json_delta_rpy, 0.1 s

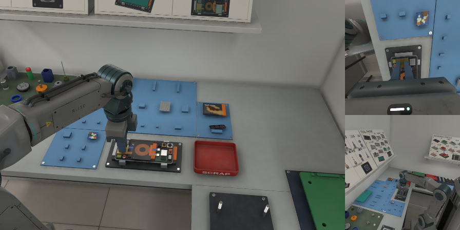R 309 -153 37, 0 0 -100, 99 -17 0, 10. Base. Camera -253 -221 666, 73 -9 -67, -10 -99 3

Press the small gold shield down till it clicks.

{"arm": {"position": {"x": 0.0, "y": 0.0, "z": -0.4}}}
